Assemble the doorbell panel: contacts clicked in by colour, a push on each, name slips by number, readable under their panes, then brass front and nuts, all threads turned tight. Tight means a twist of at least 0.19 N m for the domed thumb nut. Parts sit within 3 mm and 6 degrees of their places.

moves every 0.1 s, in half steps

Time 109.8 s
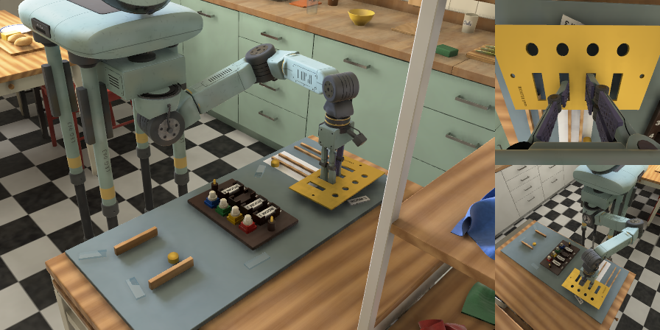C532 R560678531502600498429500430028e514630610

R455494567502500502500
R458496560503500503500
R466500551
R477504536500500502500
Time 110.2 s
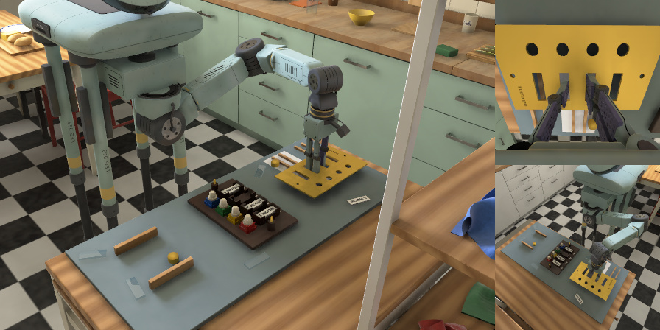C532 R552679544501600500429500430028e507630622

R488506519
R495506505
R498506502
R498502500
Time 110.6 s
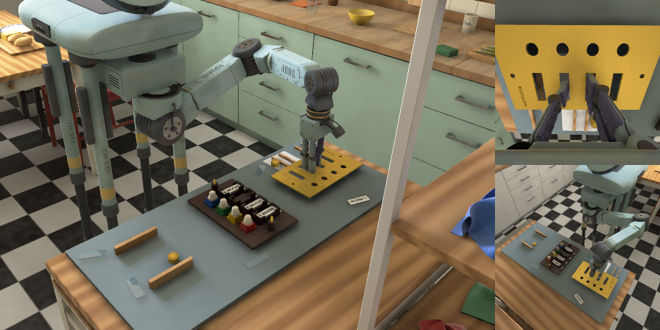C532 R550681546500600500429500430028e505631624

R498500500
R500498500
hold
hold
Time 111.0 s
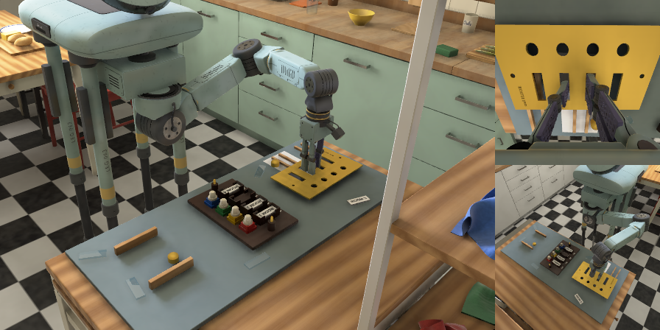C532 R550682546500600500429500430028e505632624

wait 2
R500496500
R498500500
R498504500
R500504500
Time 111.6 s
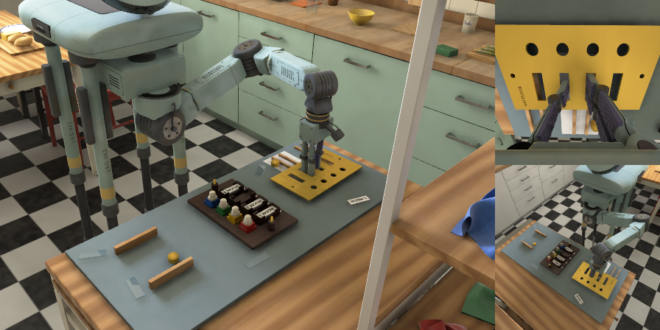C532 R550684547500600500429500430028e505632624

R500502500
hold
hold
R500494500
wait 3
R500500500500500500510
R500500500500500500503
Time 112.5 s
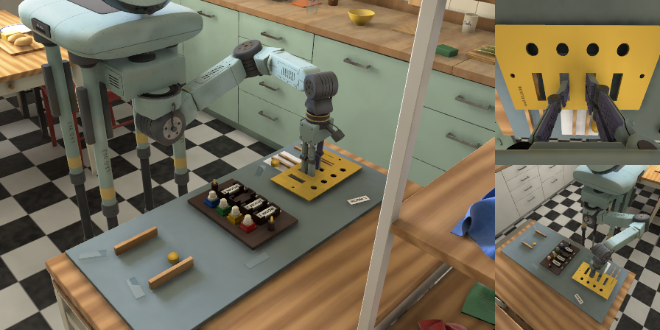C532 R550684546500600500429500430028e505633624

hold
hold
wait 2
R500490500
R500476500
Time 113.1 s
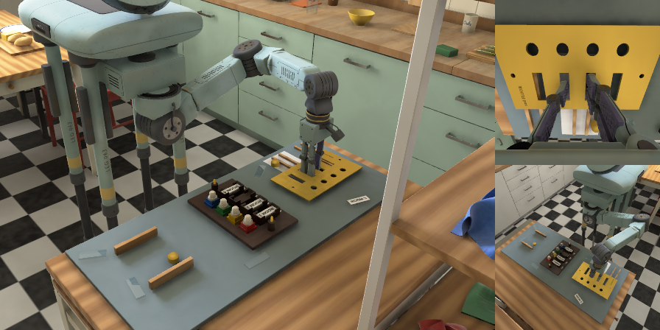C532 R550683546500600500429500430031e505632624

R505454495500494500500
R511438483500484500505
R526436461500464500500e523474454
R541444444500444500500e540484432
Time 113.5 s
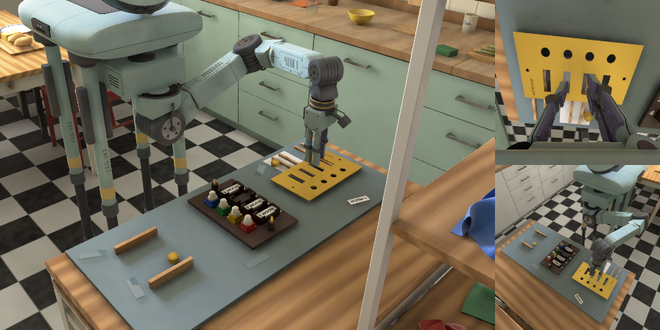C532 R553671543500600499439499421036e507627619

R553468425500426500500e545482414
R563486412502414498500
R566500408502410498500
R563510412500414498500
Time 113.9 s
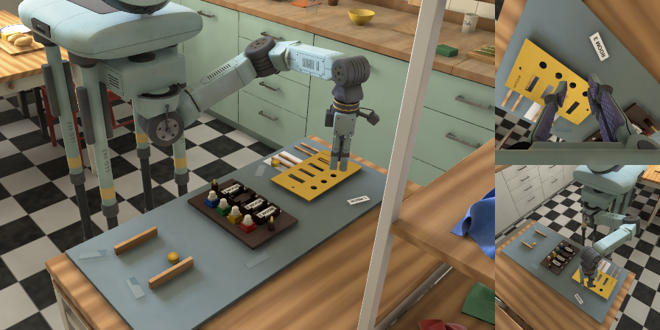C532 R565667526499600500493500400036e516623599

R555522424500424498500
R542530441500442498500
R527532465499464496500
R515532482500482498500
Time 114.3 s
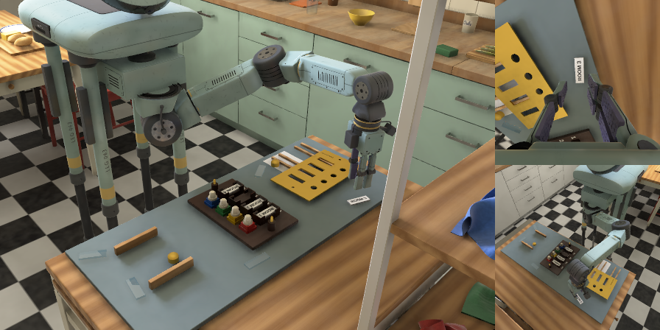C532 R574672513499600500536500407036e521624584

R505526497500494498500
R502518500
R500510500
hold
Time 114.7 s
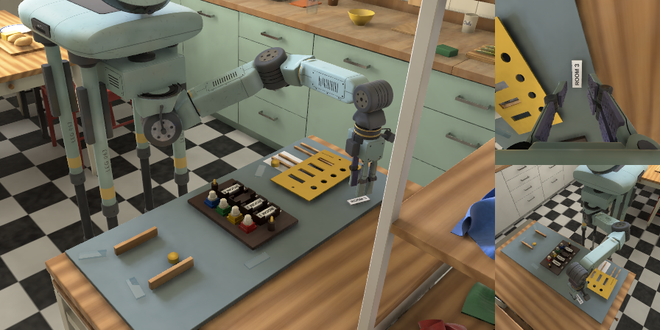C532 R575676512500600500539500408036e522626584

hold
hold
hold
R500508500500500500492
R500518502
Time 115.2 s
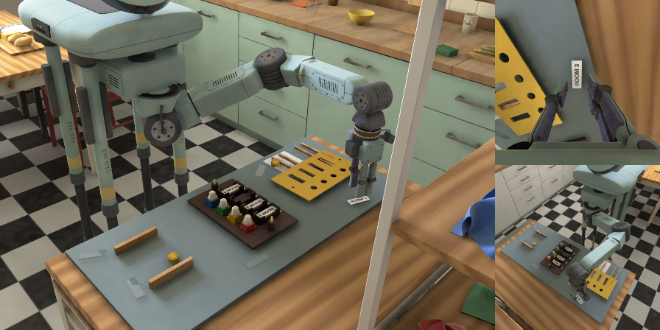C532 R575677512500600500539500408032e522626584

R500532502
R498540502
R498536500
R500524500
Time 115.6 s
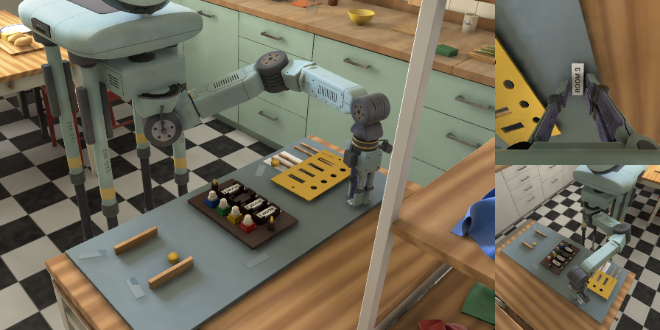C532 R575685512500600500539500408028e523629586

R500512500
hold
hold
R500500500500500500482
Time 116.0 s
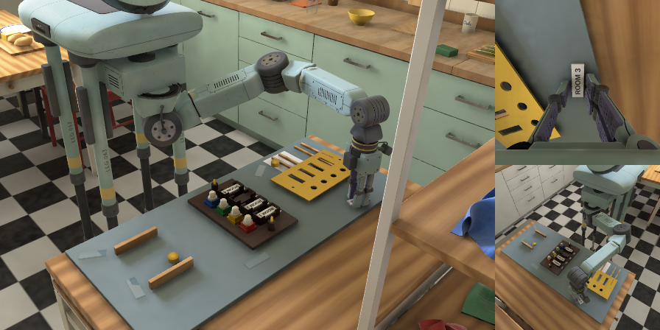C532 R575686512500600500539500408028e523629586

hold
hold
hold
hold
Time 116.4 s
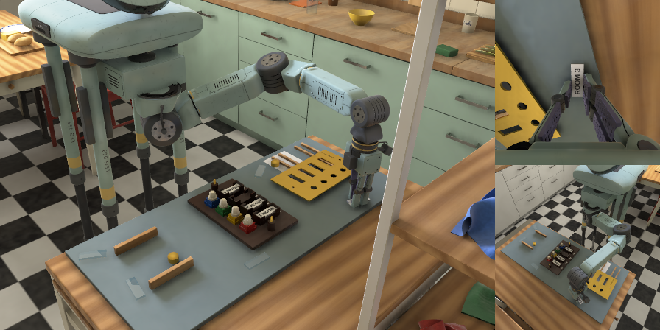C532 R575686512500600500539500408020e523629586

hold
hold
hold
R500486500
R500470500
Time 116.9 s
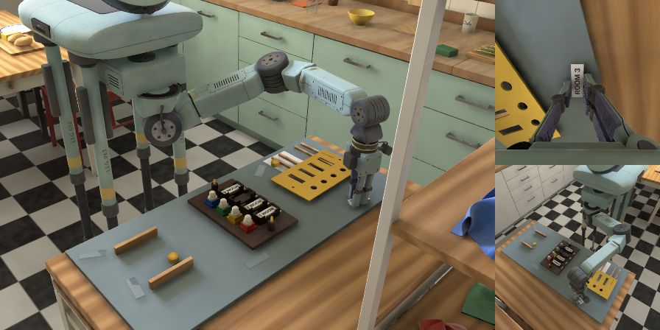C532 R575685513500600500539500408019e523629586

R498450498500502500500
R494434499500508502500
R482432500500520502500
R471438498498532502500
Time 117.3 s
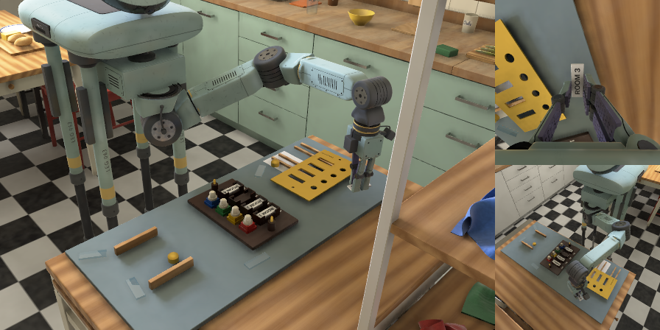C532 R573672512500600500532500405019e521624584

R459462499499544504500
R448480497499558506500
R438496495502568508500
R427500496502580508500
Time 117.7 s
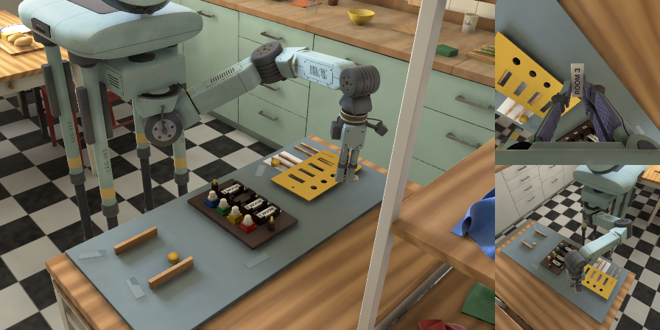C532 R562667512496600500492500400019e519623588

R421500493502588510500
R415500494504594509500
R410502493506598509500
R406502492508602508500
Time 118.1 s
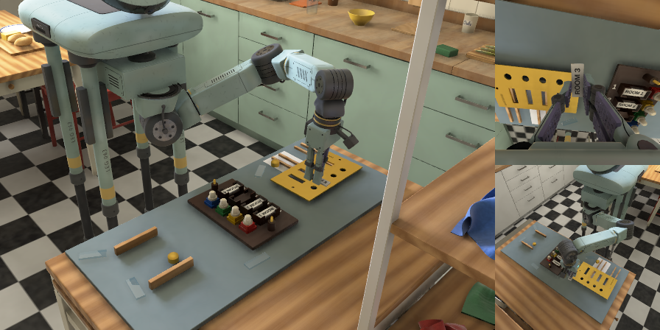C532 R544667510494600507430500429019e520625590

R406500492510602506500
R404500493509602504500
R406500492509600504500
R408500492509598502500e500490480
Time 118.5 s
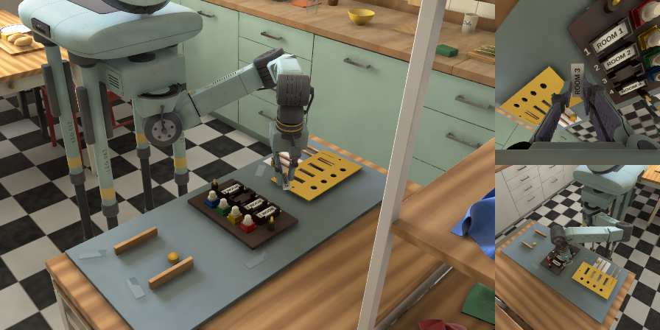C532 R524667509500599516400501496019e521626587

R417500494509588502500e496482480
R423502494508580500500e499490478
R438504495506568499500
R446508496506558499500
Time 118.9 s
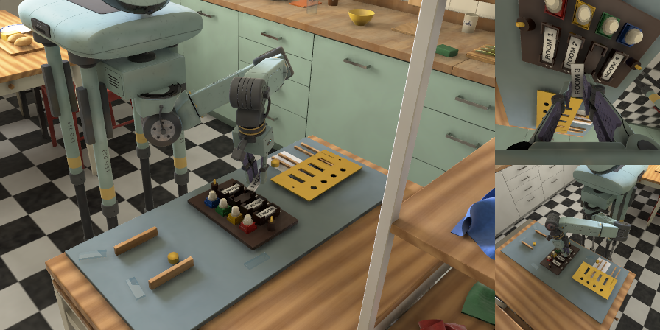C532 R508667507512598518415500553019e521624582

R459512499504544499500
R469518499502532500500
R481518498500518500500
R492518500500508500500
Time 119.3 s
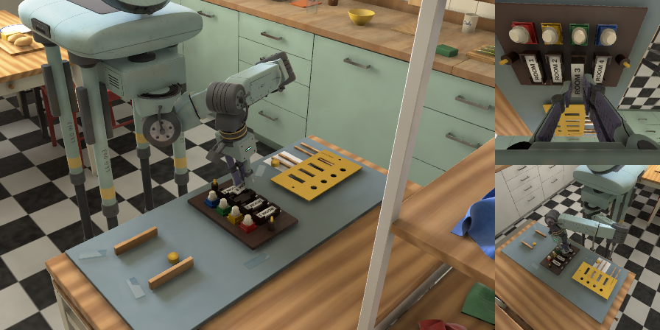C532 R501670507517597516431500573019e523626580

R498514500
R500508500
R500504500
hold
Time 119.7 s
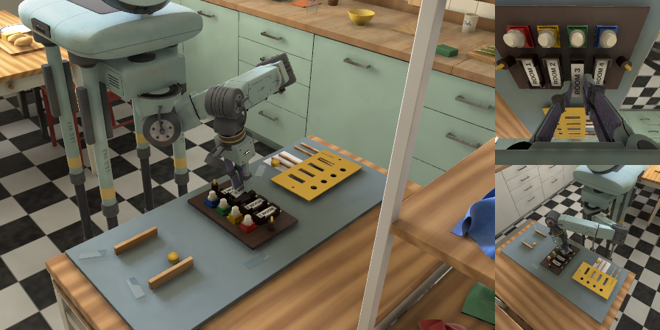C532 R501672507518597516432500573019e523627580

hold
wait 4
R500502500
R500506500
R500510500
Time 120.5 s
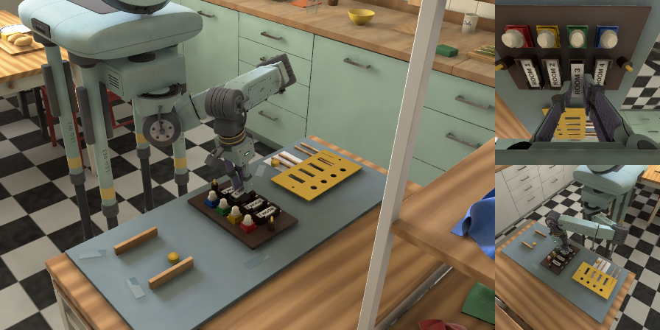C532 R501673507517597516432500573019e523628580

R500514500
R500516500
R500514500
R500510500
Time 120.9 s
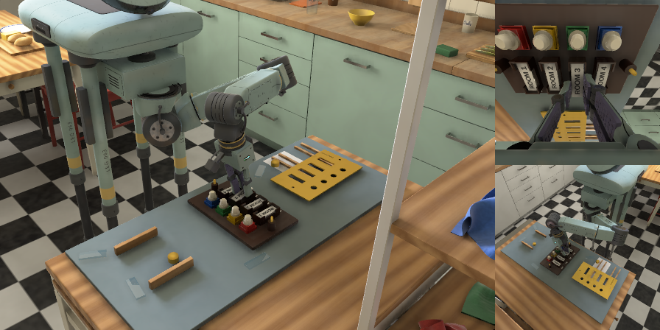C532 R501676507518597516432500573019e524629580

R500508500
hold
hold
R500500500500500500510
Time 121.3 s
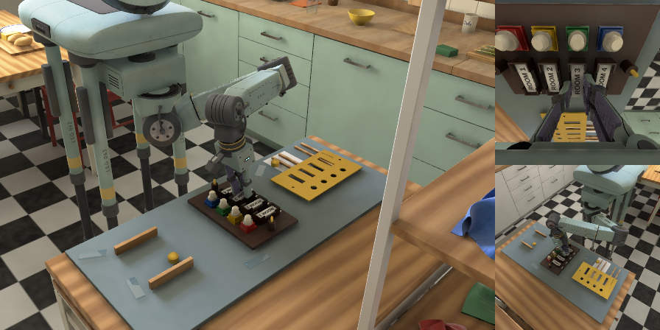C532 R501677507517597516432500573019e524629580

R500500500500500500507
hold
hold
hold
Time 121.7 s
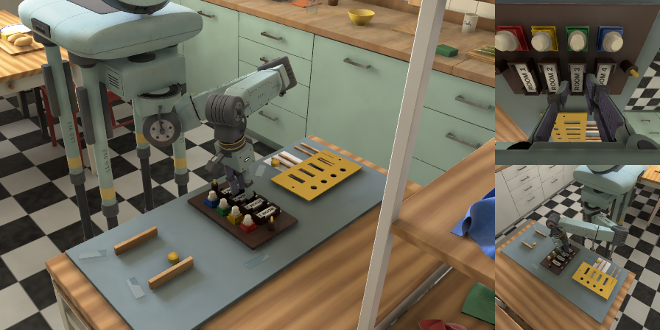C532 R501677507517597516432500573028e524629580

hold
hold
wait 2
R500494500
R500484500
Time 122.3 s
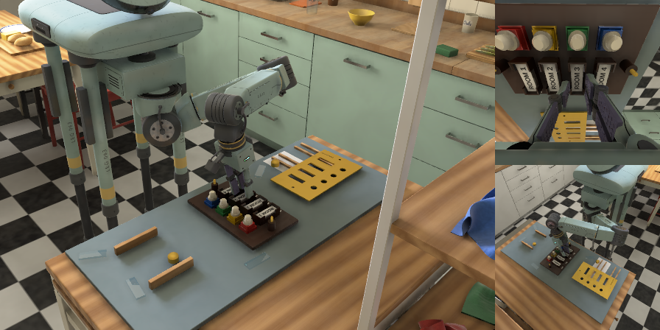C532 R501676507517597516432500573027e524629580

R504472507500496502500
R506466519498492502510
R514464544495484505500e474470567
R522468571492474508500e464474604
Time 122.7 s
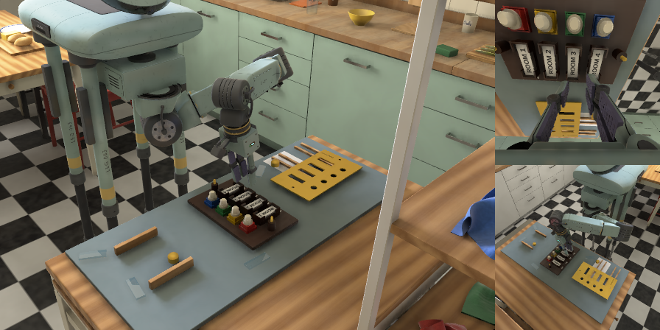C532 R503669514513598515426500567033e521626587

R529478594488464509500e464508625
R534490607486458511500e450520642
R535504611486458509500e428518645
R533512612486458509500e420528637
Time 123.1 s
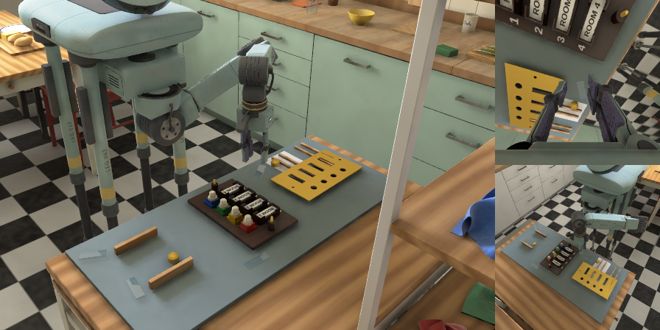C532 R510668536503600506409500542037e509628616

R527520594487464507500e418522610
R519528569491472504500e430516581
R511532543496484501500e459516546
R506530519498494500500e484516520
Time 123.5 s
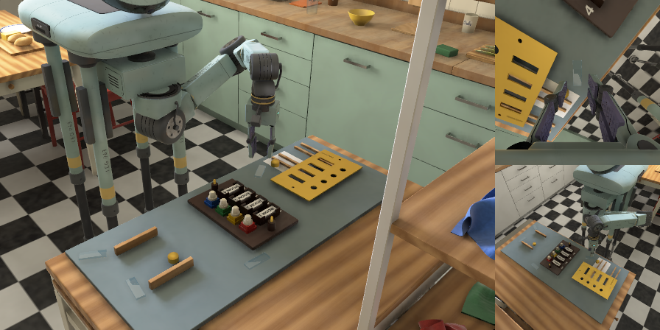C532 R513673550500600500403500526037e495633635

R503524505e495510507
R500514500e502506500
R500506500
hold
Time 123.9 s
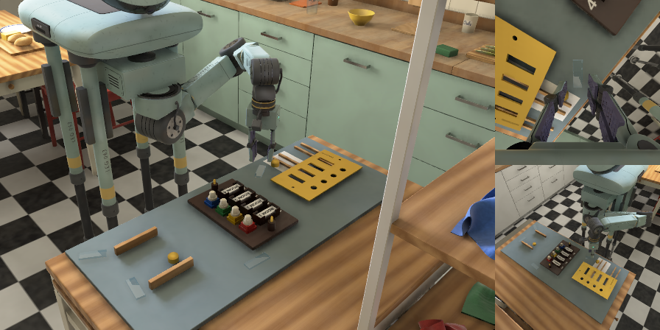C532 R513676550500600500403500526037e495635636

hold
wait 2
R500510500500500500492
R500520500
R500532500
